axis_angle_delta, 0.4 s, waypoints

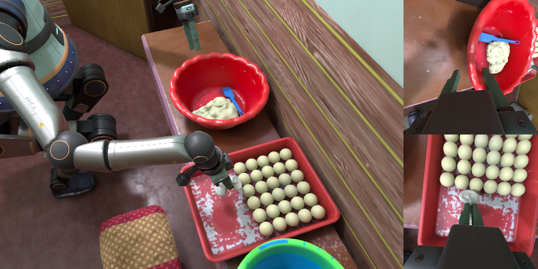R 503 -579 79, 35 -3 -94, 2 -100 4, 4. L 569 -65 147, 9 -52 -85, 14 -84 52, 46. Camera 321 -918 838, 18 56 -81, 95 -32 -1

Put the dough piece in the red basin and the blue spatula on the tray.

right position: 1.8 7.5 8.1; rotation: -0.60 0.12 0.79 24.9; gripper: 0.7
left position: 0.0 0.0 0.0
